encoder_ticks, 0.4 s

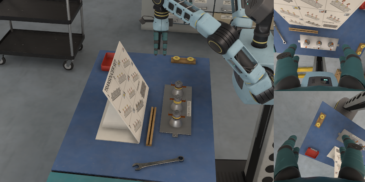R joints 6 135 11 83 -45 110 70, 357 -430 375, -2 0 -100, -40 92 1, 112, tips 19 -66 131, 19 66 131, -19 66 131, -19 -66 131. L joints 140 -3 -124 49 -31 102 -47, 481 6 343, 0 0 -100, 0 -100 0, 112, tips 19 66 131, 19 -66 131, -19 -66 131, -19 66 131. Torso joints 591. Base. Camera 565 1517 1164, 1 -82 -58, -100 -2 2
2114,3589,2178,2993,1540,3299,2842,112,19,-66,131,19,66,131,-19,66,131,-19,-66,131,3645,2010,641,2609,1694,3206,1514,112,19,66,131,19,-66,131,-19,-66,131,-19,66,131,591,0,0,2048

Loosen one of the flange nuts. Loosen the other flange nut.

2362,3338,1972,3304,1349,3233,2268,112,19,-66,131,19,66,131,-19,66,131,-19,-66,131,3645,2012,640,2611,1694,3205,1513,112,19,66,131,19,-66,131,-19,-66,131,-19,66,131,591,0,0,2048
